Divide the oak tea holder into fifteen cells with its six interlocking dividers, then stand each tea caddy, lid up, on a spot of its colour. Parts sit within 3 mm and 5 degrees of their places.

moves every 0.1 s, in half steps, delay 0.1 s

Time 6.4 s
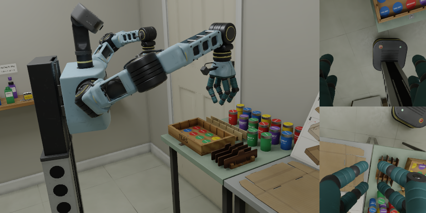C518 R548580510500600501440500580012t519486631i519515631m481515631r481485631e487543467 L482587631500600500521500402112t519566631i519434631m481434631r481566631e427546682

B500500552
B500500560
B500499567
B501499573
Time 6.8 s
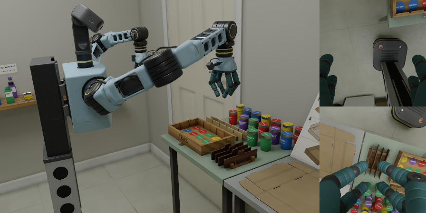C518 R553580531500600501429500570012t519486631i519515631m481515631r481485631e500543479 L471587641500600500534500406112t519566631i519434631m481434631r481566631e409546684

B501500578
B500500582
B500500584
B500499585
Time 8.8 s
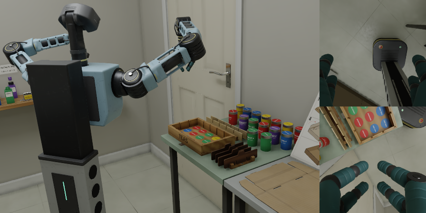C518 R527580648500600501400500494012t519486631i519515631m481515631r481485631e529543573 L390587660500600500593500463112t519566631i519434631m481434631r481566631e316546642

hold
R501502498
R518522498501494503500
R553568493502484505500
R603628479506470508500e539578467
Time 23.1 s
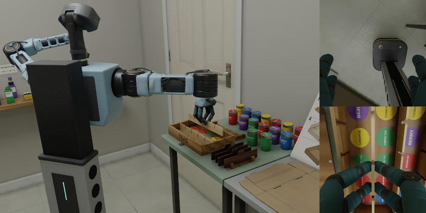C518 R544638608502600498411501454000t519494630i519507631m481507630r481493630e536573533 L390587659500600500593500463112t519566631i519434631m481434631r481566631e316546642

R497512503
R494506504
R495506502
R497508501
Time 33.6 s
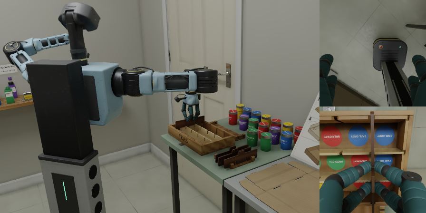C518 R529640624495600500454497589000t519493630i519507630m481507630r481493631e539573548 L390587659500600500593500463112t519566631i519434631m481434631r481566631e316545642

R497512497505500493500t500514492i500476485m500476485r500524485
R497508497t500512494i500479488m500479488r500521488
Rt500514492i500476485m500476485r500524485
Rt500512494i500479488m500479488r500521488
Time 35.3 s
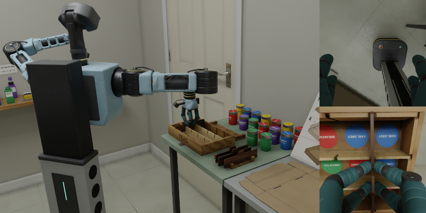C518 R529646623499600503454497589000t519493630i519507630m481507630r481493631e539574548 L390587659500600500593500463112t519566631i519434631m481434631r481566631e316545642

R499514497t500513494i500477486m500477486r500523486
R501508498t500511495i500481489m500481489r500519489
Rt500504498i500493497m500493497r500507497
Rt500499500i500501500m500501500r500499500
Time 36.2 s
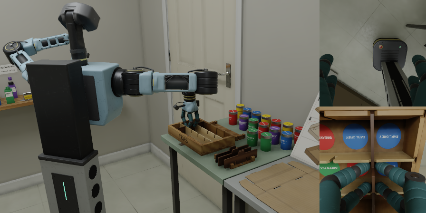C518 R528648623499600503454497589011t519486630i519514631m481513631r481487631e539575548 L390587659500600500593500463112t519566631i519434631m481434631r481566631e316545642

R499492497m500512499r500488499
R500490500i500501500r500493499
R500490500m500503500r500502500
Rm500500501r500506501
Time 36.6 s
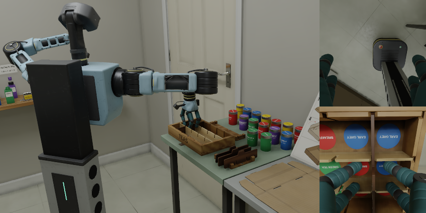C518 R528647623499600503454497589030t519477631i519523631m481530630r481470630e539575548 L390587659500600500593500463112t519566631i519434631m481434631r481566631e316545642

Rm500498501r500508501
R499498497m500495501r500507501
Rm500494500
Rm500494500
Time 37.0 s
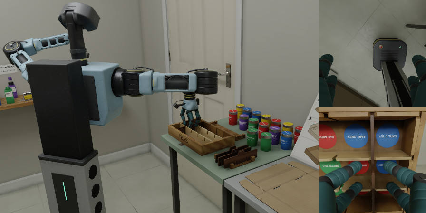C518 R529646623499600503454497589030t519477631i519523631m481529631r481476631e539574548 L390587659500600500593500463112t519566631i519434631m481434631r481566631e316545642

R499494497r500502500
R499470497r500501500
R504446489t500504500i500496500m500495500r500507500
R521438457r500506500
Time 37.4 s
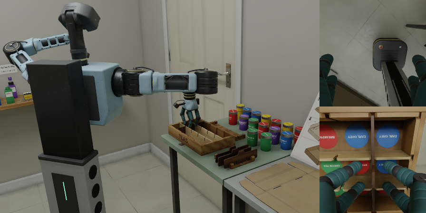C518 R529645623499600503454497589030t519477631i519523631m481523631r481479631e539574547 L390587659500600500593500463112t519566631i519434631m481434631r481566631e316545642

R539450418498500499500t500504500i500496500m500495500
R556470388t500504500i500496500m500495500
R562488376t500504500i500496500m500496500r500501500e464500384
R566498372t500504500i500496500m500496500e455506387 Le502502501
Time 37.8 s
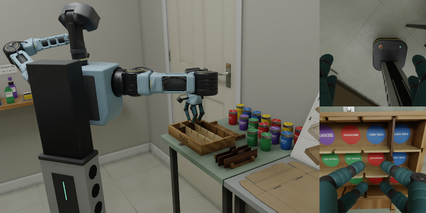C518 R534636613500600503454497589021t519482631i519519631m481518631r481485631e537572535 L390587660500600500593500463112t519566631i519434631m481434631r481566631e316546642

R566500372t500504499i500493498m500493498r500508497e448508393
R564500372t500501500i500498500m500499500r500501500e443502402
R564502370496500499500t500505498i500492497m500492497r500509497e441502414
R564502370t500499501i500502501m500502501r500498501e442498425
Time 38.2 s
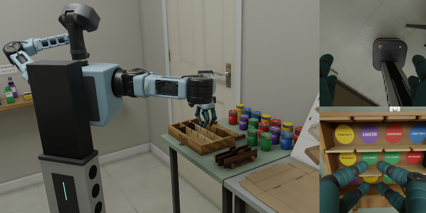C518 R546636591500600503454497589011t519486630i519513630m481513630r481489630e528573515 L390587659500600500593500463112t519566631i519434631m481434631r481566631e316546642

R566504372t500499501i500502501m500502501r500497501e442502435
R566506372e447498446
R563510374e452500456
R557516386e462498468
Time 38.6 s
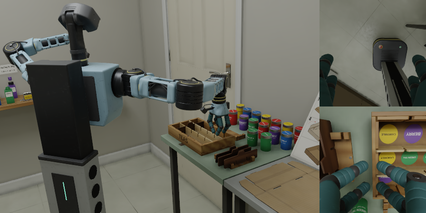C518 R557636569500600502454498589012t519486631i519514631m481513631r481487631e518573503 L390587659500600500593500463112t519566631i519434631m481434631r481566631e316546642

R545518408r500499500e472502477
R529514442
R512506470
R503500491
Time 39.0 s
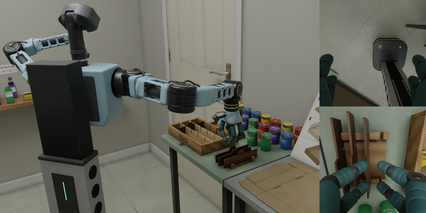C518 R565639552500600502454498589012t519486631i519514631m481514631r481486631e512573498 L390587659500600500593500463112t519566631i519434631m481434631r481566631e316546642

R499500497498500499500
hold
R498502499
R501518498500498500500
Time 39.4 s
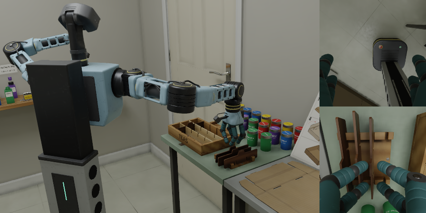C518 R566639551500600501454499589012t519486631i519514631m481514631r481486631e512573498 L390587659500600500593500463112t519566631i519434631m481434631r481566631e316546642

R501536496
R502546494
R499542496
R498530499
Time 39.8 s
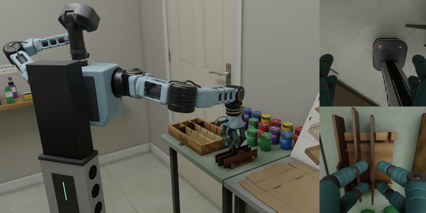C518 R566644551500600501453499588012t519486631i519514631m481514631r481486631e513573499 L390587659500600500593500463112t519566631i519434631m481434631r481566631e316546642

R496518501t500504500i500496500m500496500r500505500
R497516501
Rt500503501i500496500m500495500
Rt500503501i500496500m500495500r500505500
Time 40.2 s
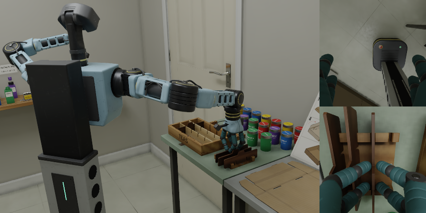C518 R566648551500600500453500588004t519491630i519512631m481512631r481489631e514573499 L389588660500600500593500463112t519566631i519434631m481434631r481566631e316546642

Rt500498501i500495500m500498500r500505500
Ri500501500m500501500r500505500
Rt500504498i500493497m500492497r500506497
R499502497t500513494i500481490m500480490r500517490
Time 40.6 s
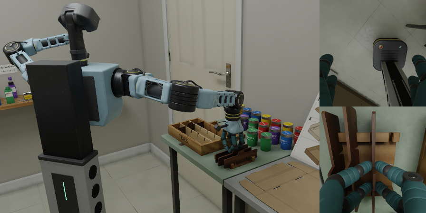C518 R566649552500600501453500588001t519493631i519510632m481510632r481492632e514573500 L390587660500600500593500463112t519566631i519434631m481434631r481566631e316546642

R499498497t500519490i500470482m500469481r500527482
R499472497t500520488i500469480m500469479r500529480e495504496
R496440501t500519489r500528481e487500489
R493404508e489494490
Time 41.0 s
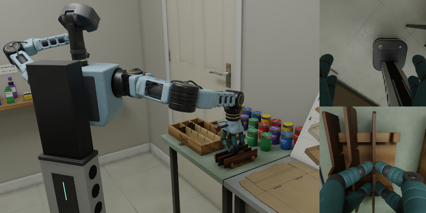C518 R566649551500600501453500588000t519495630i519509631m481508631r481494630e513573499 L390587659500600500593500463112t519566631i519434631m481434631r481566631e316546642

R484388522m500470480e497492497
R468406555499500502500e515494512
R451436587499500504500e531498526
R440470612
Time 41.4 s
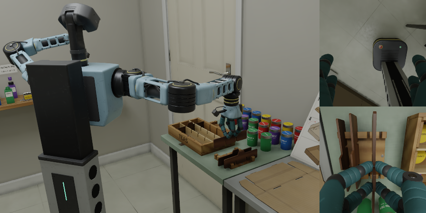C518 R564631555500600501453499588000t519495630i519509631m481508631r481494630e512573498 L390587659500600500593500463112t519566631i519434631m481434631r481566631e317546642

R436488622501500504500
R433496625501500504500
R431498624502500505500
R431498626501500504500
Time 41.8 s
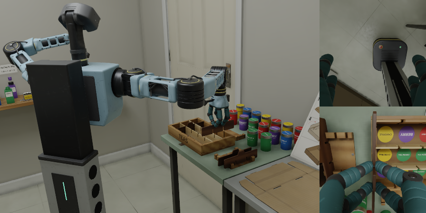C518 R554628575498600500453499588000t519495630i519509631m481508631r481494630e521572506 L390587659500600500593500463112t519566631i519434631m481434631r481566631e316546642

R431500624502500505500
R431502626
R435508619
R447526596501500503500
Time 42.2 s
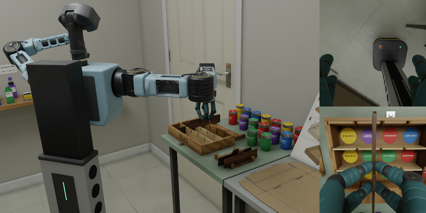C518 R543628597496600500453498588000t519495630i519509631m481508631r481494630e531571521 L390587659500600500593500463112t519566631i519434631m481434631r481566631e316546642

R465544564
R481540531501500503500
hold
hold
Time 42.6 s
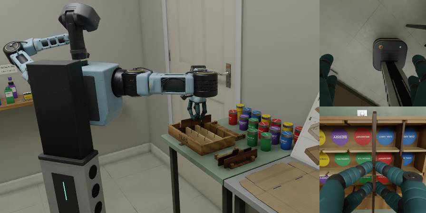C518 R535634610494600500453497588000t519495630i519509631m481508631r481494630e536572534 L390587660500600500593500463112t519566631i519434631m481434631r481566631e316546642

R498500499502500501500
hold
R498502499
R496510499502498501500
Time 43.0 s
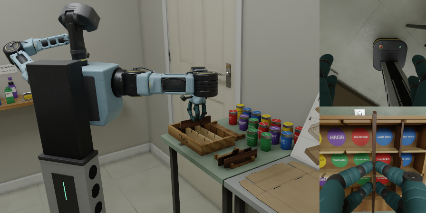C518 R535634611494600501454496588000t519495630i519509631m481508631r481494630e536572534 L390587659500600500593500463112t519566631i519434631m481434631r481566631e316546642

R496518499
R496520499502498501500
R497516501
R501510503
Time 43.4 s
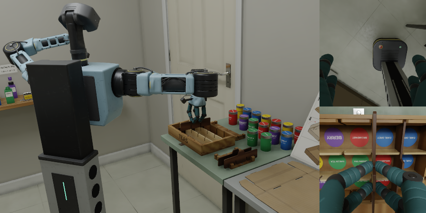C518 R535637611493600502453495588000t519495630i519509631m481508631r481494630e536573534 L390587659500600500593500463112t519566631i519434631m481434631r481566631e316546642

R505506504
R504506501
R500508500501500498500
R497512497504500495500
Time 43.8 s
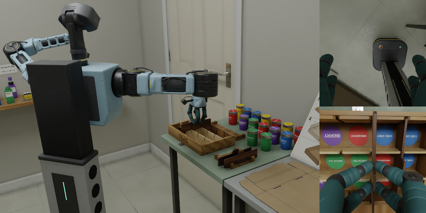C518 R536639611493600502453495588000t519495630i519509631m481508631r481494630e537573535 L390587659500600500593500463112t519566631i519434631m481434631r481566631e316546642

R495512496505500493500
R495510496
hold
hold
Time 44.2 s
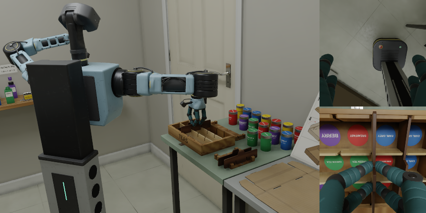C518 R535641611496600504452495588000t519495630i519509631m481508631r481494630e536573534 L390587659500600500593500463112t519566631i519434631m481434631r481566631e316546642

R498498499
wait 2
R499504497501500498500
R497512497
R497522497
R497528497501500498500
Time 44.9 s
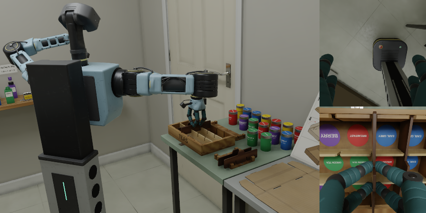C518 R535642611497600504452495588000t519495630i519509631m481508631r481494630e536573534 L390587659500600500593500463112t519566631i519434631m481434631r481566631e316546642

R499526497
R499522497
R498514499
Rt500514493i500476486m500476487r500522487
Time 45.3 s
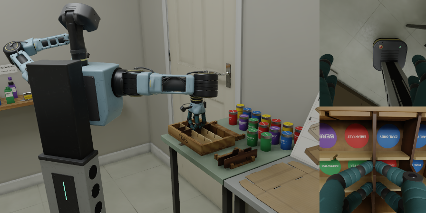C518 R535647611498600504452495588000t519495630i519509631m481508631r481494630e536574534 L390587659500600500593500463112t519566631i519434631m481434631r481566631e316546642

Rt500505498i500491496m500491496r500508496
Rt500499500i500501500m500501500r500499500
R499498497t500497500i500503500m500503500r500497500
Rt500495500i500505500m500505500r500495500
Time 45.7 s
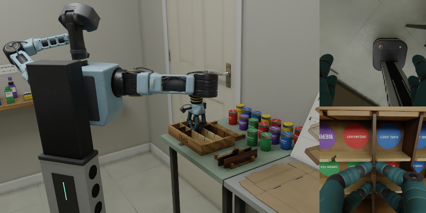C518 R535647611498600504452495588001t519493630i519510631m481510631r481493631e537574535 L390587659500600500593500463112t519566631i519434631m481434631r481566631e316546642

R499496497t500484500i500515500m500515500r500484500
R500494500m500516500r500481500
R500492500i500510500m500510500r500482500
R500490500t500496501r500487500
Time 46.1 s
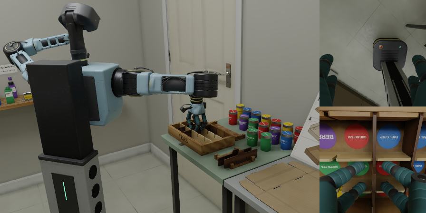C518 R535647611498600504452495588027t519479630i519523631m481523631r481478631e536574534 L390587659500600500593500463112t519566631i519434631m481434631r481566631e316546642

R499490497i500499500
R499490497
Rm500499500r500499500
Rr500501500
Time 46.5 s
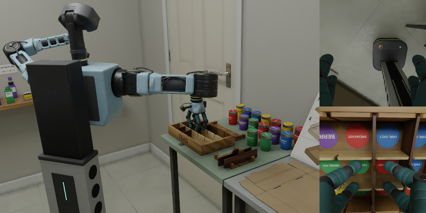C518 R535645611498600504452495588030t519477631i519523631m481524631r481469631e536574534 L390587659500600500593500463112t519566631i519434631m481434631r481566631e316546642

Rr500505500
R498498499r500507501
hold
Rr500504500
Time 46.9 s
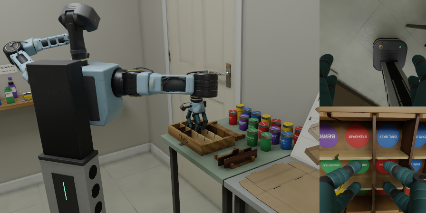C518 R535645611498600504452495588030t519477631i519523631m481523631r481474631e536573534 L390587659500600500593500463112t519566631i519434631m481434631r481566631e316546642

hold
R498484499
R498460499
R507446479t500506500i500495500m500495500r500505500
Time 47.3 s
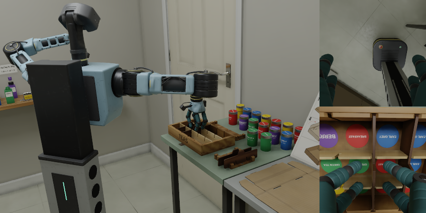C518 R535644611498600504452495588030t519477631i519523631m481523631r481477631e536573534 L390587659500600500593500463112t519566631i519434631m481434631r481566631e316546642

R526452443
R542468409t500506500i500495500m500495500e466496416 Le502500501
R551482389498500499500t500505500i500495500m500495500r500505500
R554490381i500496500m500495500r500505500
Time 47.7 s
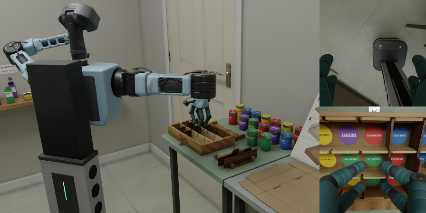C518 R540636601498600504452495588019t519483631i519518631m481519631r481481631e533572526 L390587660500600500593500463112t519566631i519434631m481434631r481566631e316546642

R557494380t500504499i500496499m500496499r500504499
R557498380496502499500t500508497i500488496m500488496r500511496
R557500380t499500500i500499500m500499500r500501500e444500430
R557502380497502497500t500498501
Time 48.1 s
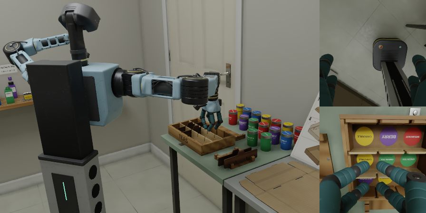C518 R550636581498600503453496588005t519490630i519511629m481511629r481489629e524571510 L390587659500600500593500463112t519566631i519434631m481434631r481566631e316546642

R556502382
R556504382497500497500
R556506382t500499500
R553512391496502499500e467500474
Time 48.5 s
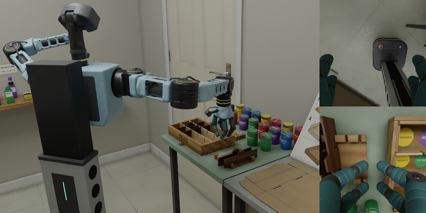C518 R560636560499600503453497588011t519486631i519514631m481514631r481486631e514571500 L390587659500600500593500463112t519566631i519434631m481434631r481566631e316546642

R544516405
R530516432
R515510463
R505504487499500497500
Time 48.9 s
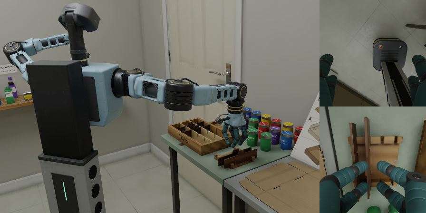C518 R567639545499600502454498589012t519486631i519514631m481514631r481486631e509571496 L390587659500600500593500463112t519566631i519434631m481434631r481566631e316546642

hold
hold
R498498499
hold
R498502499
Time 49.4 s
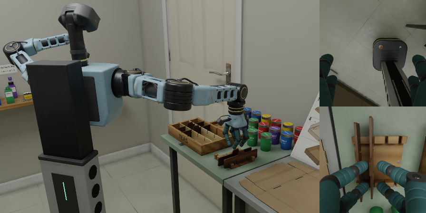C518 R567639544500600501454499589012t519486631i519514631m481514631r481486631e509571496 L390587659500600500593500463112t519566631i519434631m481434631r481566631e316546642

R499518496
R498536493
R498544493
R499540496
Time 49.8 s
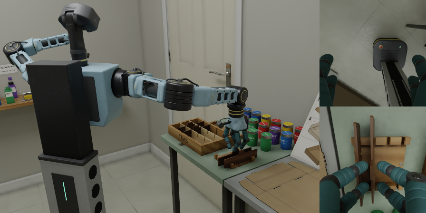C518 R567643544500600501454499589012t519486631i519514631m481514631r481486631e509571496 L390587659500600500593500463112t519566631i519434631m481434631r481566631e316546642

R498528499
R497518501t500505500i500496500m500496500r500503501
R497516501
R499510502t500505500i500495500m500496500r500501502
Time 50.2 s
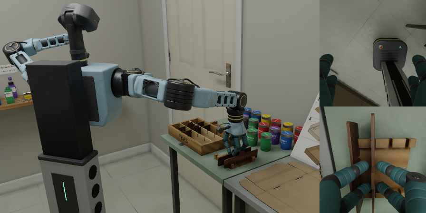C518 R567648544501600501453500589011t519486631i519513631m481513631r481490629e510571497 L389587660500600500593500463112t519566631i519434631m481434631r481566631e316546642

Rt500506500i500495500m500495500r500502501
Rt500505500i500498500r500497501
R499502497t500503498i500495498m500495498r500504498
Rt500510494i500482491m500483491r500516492e499506497
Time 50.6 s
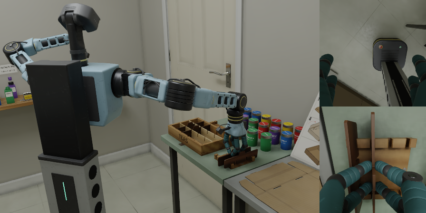C518 R567649544501600501454500589001t519493632i519510632m481510632r481492631e511571497 L390587659500600500593500463112t519566631i519434631m481434631r481566631e316546642

Rt500518489i500472483m500472483r500527484
Rt500520488i500469480m500470480r500529481
Rt500519489i500470480
R498496499
R498476499
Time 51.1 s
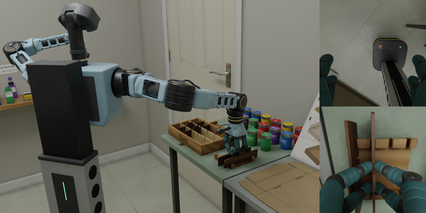C518 R567649544501600501454499589000t519494630i519508631m481508630r481494630e510572497 L390587659500600500593500463112t519566631i519434631m481434631r481566631e316546642

R498448499
R494416504e486490491
R488398515e491490495
R473412546e505496504
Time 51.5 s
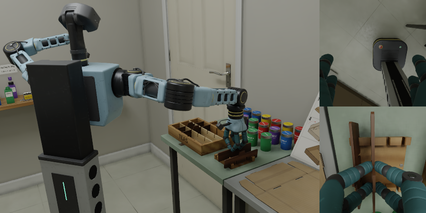C518 R567642544500600501454499589000t519494630i519508630m481508630r481494630e509570496 L390587659500600500593500463112t519566631i519434631m481434631r481566631e316546642

R460438579499500502500e522498516
R449466605
R445482616501500504500
R442490618
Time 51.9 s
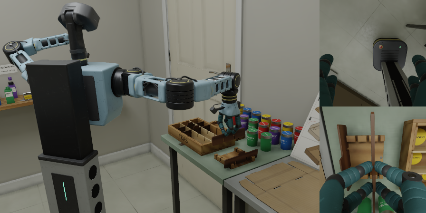C518 R562630555500600501454499589000t519494630i519508630m481508630r481494630e511570498 L390587659500600500593500463112t519566631i519434631m481434631r481566631e316545642

R442494618501500504500
R441496615
R441498615501500504500e559510567
R441504615
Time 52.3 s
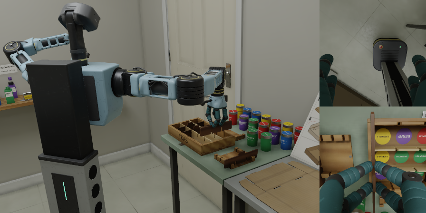C518 R552628576498600500454499589000t519494630i519508630m481508630r481494630e521569507 L390587659500600500593500463112t519566631i519434631m481434631r481566631e316545642

R445510610503500503500
R457526587503500503500
R472538556
R484534526
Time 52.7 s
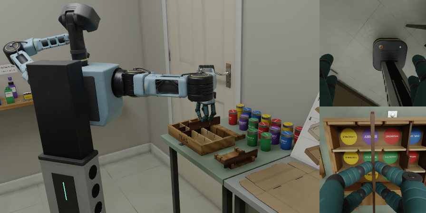C518 R543630595496600501454498589000t519494630i519508630m481508630r481494630e530571520 L390587660500600500593500463112t519566631i519434631m481434631r481566631e316546642

hold
R498504499
Rt500518490m500470480
hold
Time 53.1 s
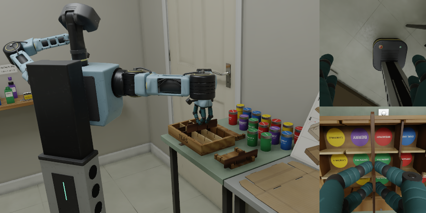C518 R541635598495600501454497589000t519494630i519508630m481508630r481494630e532571523 L390587659500600500593500463112t519566631i519434631m481434631r481566631e316546642

R498500499499500502500
R499498497500500506500
R497496497499502510500
R497504497
